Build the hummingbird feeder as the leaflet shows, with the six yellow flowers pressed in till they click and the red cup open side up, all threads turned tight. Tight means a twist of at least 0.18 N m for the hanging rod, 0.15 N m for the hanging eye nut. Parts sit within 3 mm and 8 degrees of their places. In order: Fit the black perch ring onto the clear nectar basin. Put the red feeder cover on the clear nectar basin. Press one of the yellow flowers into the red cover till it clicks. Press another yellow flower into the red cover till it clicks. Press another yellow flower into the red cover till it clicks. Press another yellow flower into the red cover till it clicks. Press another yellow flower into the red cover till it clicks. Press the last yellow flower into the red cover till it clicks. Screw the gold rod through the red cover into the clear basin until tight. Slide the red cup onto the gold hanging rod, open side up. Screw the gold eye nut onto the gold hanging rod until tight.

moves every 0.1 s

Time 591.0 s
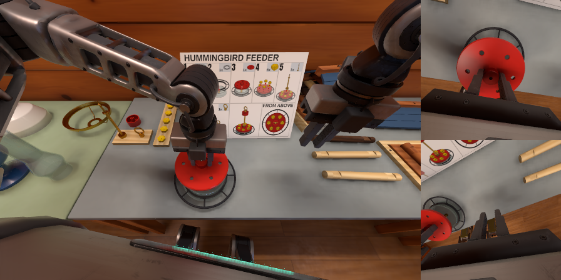C552 R556561300500600499598500483019e617503261 L493582299499600500600501496033e426508314 E510552

L507518500
L501511500
L499504500
hold
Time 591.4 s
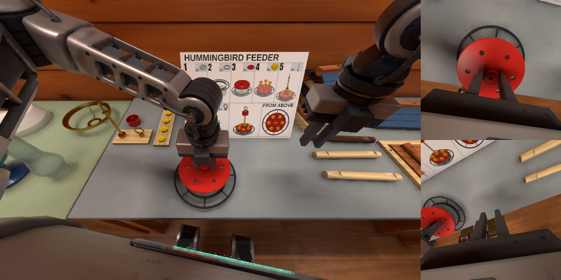C552 R556561300500600499598500483019e617503261 L495587299500600500600500496033e428511316 E510552

hold
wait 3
L500501500
L500503500
L500505500
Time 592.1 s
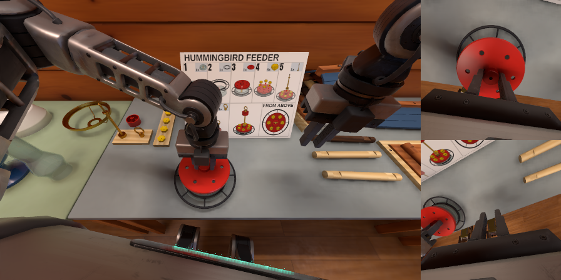C552 R556561300500600499598500483019e617503261 L495588299500600499600500496033e428511316 E510552

L500506500
L500506500
L500505500
L500505500
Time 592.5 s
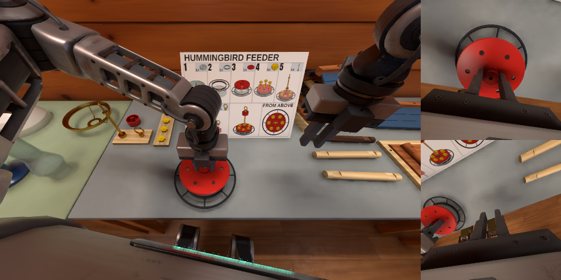C552 R556561300500600499598500483019e617503261 L495590299500600500600500496033e429513316 E510552

L500506500
L500506500
L500505500
L500505500
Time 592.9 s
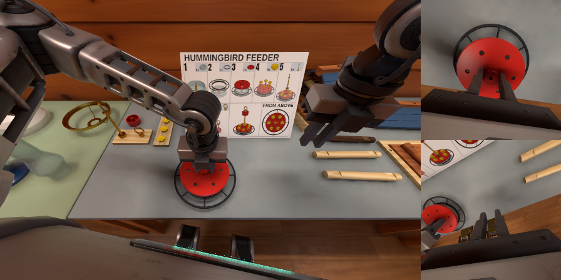C552 R556561300500600499598500483019e617503261 L495593299500600500600500496033e429514316 E510552

L500505500
L500506500
L500506500
L500505500
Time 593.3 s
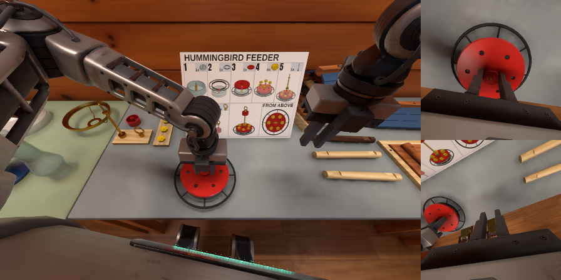C552 R556561300500600499598500483019e617503261 L495595299500600499600500496033e429516317 E510552

L500504500
hold
hold
L500500500500500500500
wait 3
L500500500500500500511
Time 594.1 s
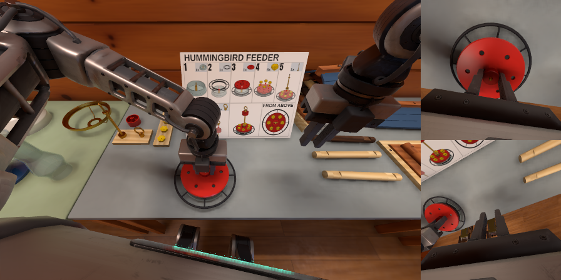C552 R556561300500600499598500483019e617503261 L495596299500600500600500496033e430516317 E510552

hold
hold
hold
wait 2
L500490500
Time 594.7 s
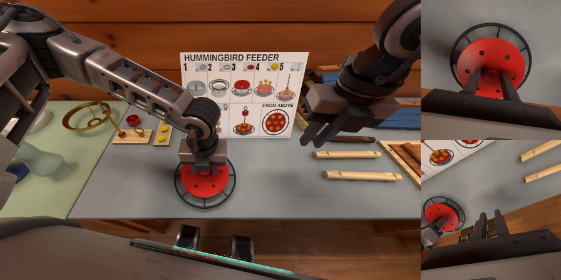C552 R556561300500600499598500483019e617503261 L495596299500600500600500496044e430516317 E510552

L499479500
L495471504500498500500
L488471510500495500500
L476482521500491500500
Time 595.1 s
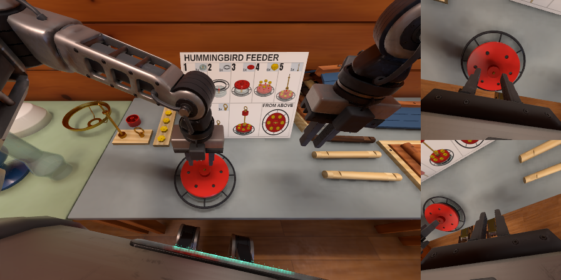C552 R556561300500600499598500483019e617503261 L492584302500600500600500501044e424511314 E510552

L464496531500487501500
L459503536500484500500
L458504536500484500500e461503480
L458505535500484501500
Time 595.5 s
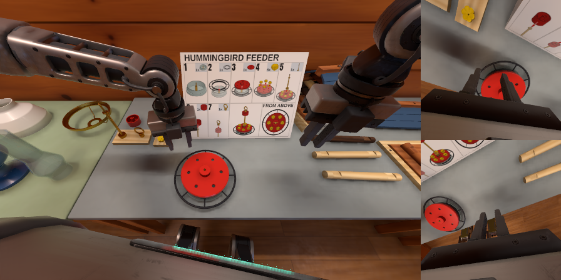C552 R556561300500600499598500483019e617503261 L474585317500600500597500523044e407512307 E510552

L459505535500484501500
L459505536500485500500
L459506535501485500500
L465514530501487501500
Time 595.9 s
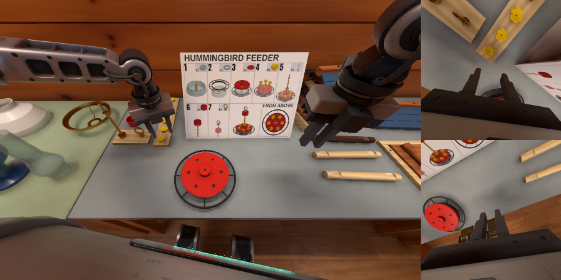C552 R556561300500600499598500483019e617503261 L459587330500600500591500542044e396515299 E510552

L474522523501490501500
L485525513500494500500
L494522504
L500512500
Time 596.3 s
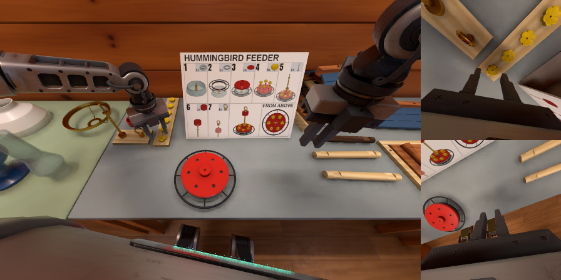C552 R556561300500600499598500483019e617503261 L451597336500600499586500551044e394519298 E510552

L501504500
Le502495501
hold
hold
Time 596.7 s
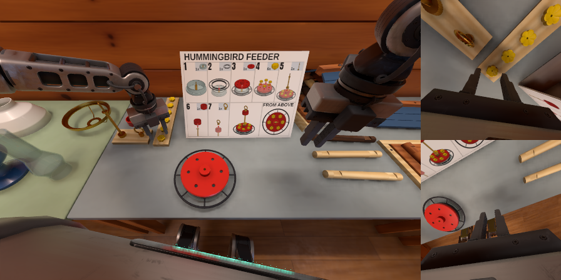C552 R557561300500600499598500483019e617503261 L451597336500600500586500551044e395518299 E510552

hold
hold
L502507502
L503513503
L502514502
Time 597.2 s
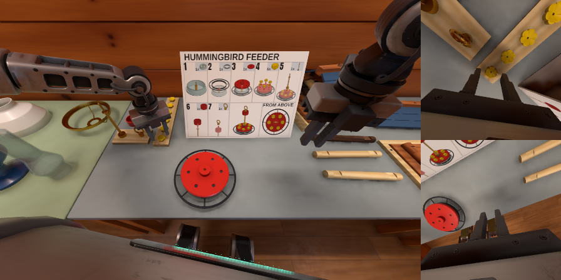C552 R556561300500600499598500483019e617503261 L452599337500600500586500551044e396519300 E510552

L501512501
L500507500
hold
hold
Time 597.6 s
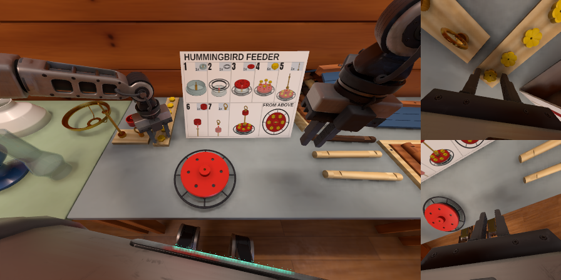C552 R556561300500600499598500483019e617503261 L452603337500600500586500551044e396520300 E510552

L500500500500500500460
L500500500500500500460
L500500500500500500463
hold
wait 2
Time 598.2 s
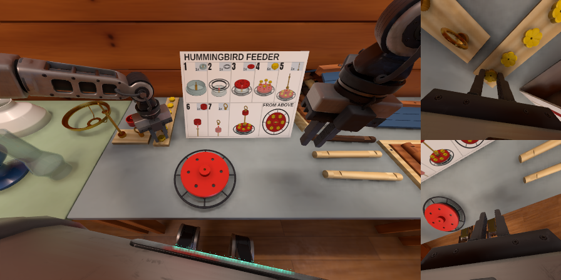C552 R556561300500600499598500483019e617503261 L452603337500600500586500551027e396520300 E510552

L500489500
L501477500
L504467497500501500500
L509465491500503500500
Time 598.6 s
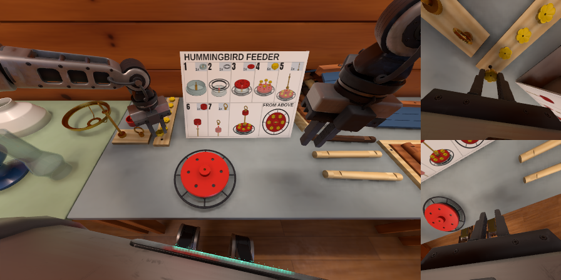C552 R556561300500600499598500483019e617503261 L453594337500600500586500551027e395517299 E510552

L521474479500506500500
L532486467500510501500
L538492462500512501500
L539494461499512500500e522491516
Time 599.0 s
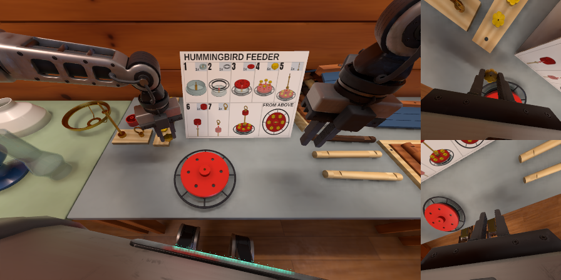C552 R556561300500600499598500483019e617503261 L467586323499600501593501537027e399514302 E510552

L539494461499512499500e526490517
L539495461500511499500
L540495461500511500500
L540495461499512500500
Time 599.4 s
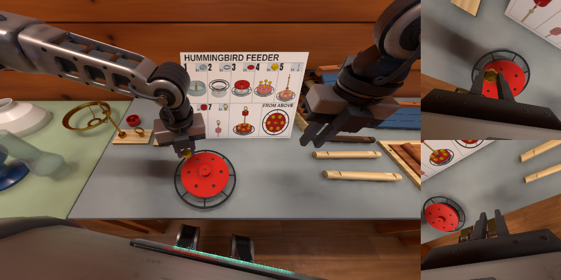C552 R556561300500600499598500483019e617503261 L484584306499600501598501521027e412511310 E510552

L539494461499512500500
L537496462500511499500e549493513
L533503467500510499500
L527512474499508500500
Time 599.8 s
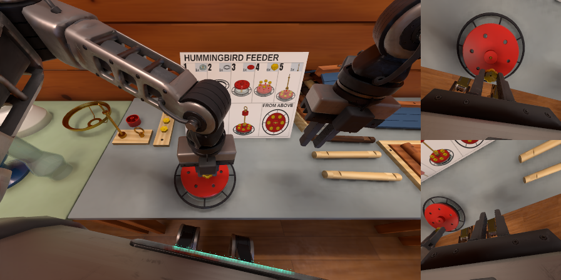C552 R556561300500600499598500483019e617503261 L499584291499600500600501505027e432509316 E510552

L516518485499505500500
L506519494
L501513499
hold
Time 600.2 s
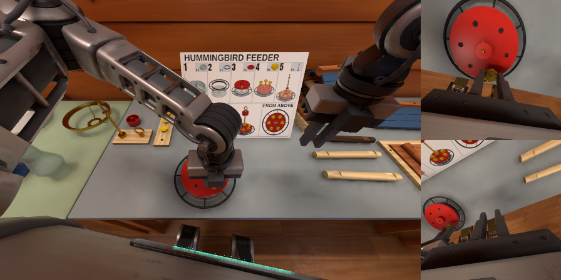C552 R556561300500600499598500483019e617503261 L502591288500600500600500502027e440513318 E510552

hold
hold
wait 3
L499505500
L499509501
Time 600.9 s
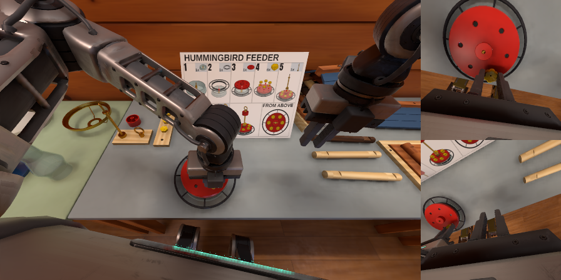C552 R556561300500600499598500483019e617503261 L501592288499600500600501502027e440514318 E510552

L500511501
L501512500
L500512500
L500510500
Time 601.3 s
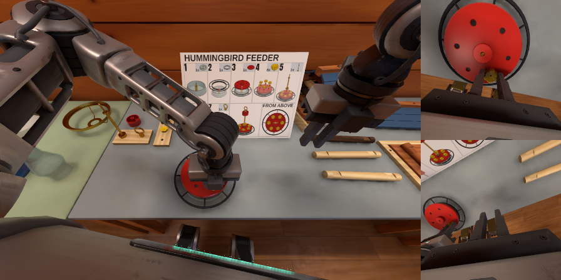C552 R557561300500600499598500483019e617503261 L502595288500600500600500502027e441516318 E510552

L500511500
L500510500
L500505500
L500501500
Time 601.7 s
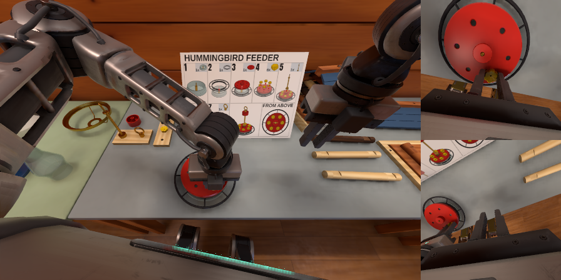C552 R556561300500600499598500483019e617503261 L502595288500600500600500502027e441516318 E510552

L500500500
hold
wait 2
L500500500500500500512
hold
